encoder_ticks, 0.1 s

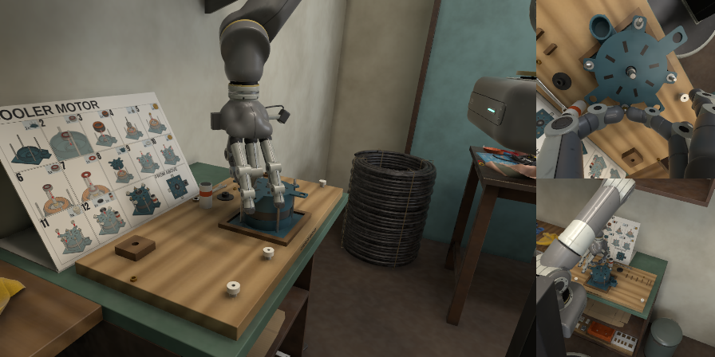R joints 30 50 38 111 -63 45 -105, 556 1 120, -2 -2 -100, -70 71 0, 3, tips 0 -15 158, 30 105 171, 0 11 160, -30 105 171. Torso joints 885. Camera 305 635 379, 28 -90 -34, -95 -32 6
2390,2619,2477,3309,1333,2565,848,3,0,-15,158,30,105,171,0,11,160,-30,105,171,885

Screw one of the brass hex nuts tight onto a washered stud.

2343,2628,2450,3265,1355,2637,905,1,0,-10,155,30,98,175,0,4,157,-30,98,175,885
